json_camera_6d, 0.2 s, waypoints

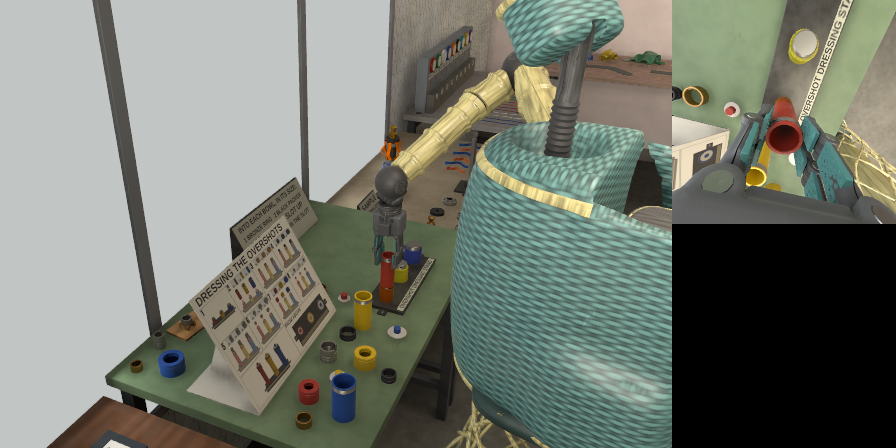R 146 94 1753, 1 88 47, 91 19 -37, 38. Base. Camera 1064, 0 -88 -47
{"arm": {"position": [0.146, 0.094, 1.753], "rotation": [0.417, -0.433, 0.799, 0.909, 0.193, -0.369], "gripper": 0.038}, "base": [0.000, 0.000, 0.000]}

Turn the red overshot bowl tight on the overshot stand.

{"arm": {"position": [0.146, 0.093, 1.753], "rotation": [0.472, -0.425, 0.773, 0.882, 0.229, -0.412], "gripper": 0.028}, "base": [0.000, 0.000, 0.000]}
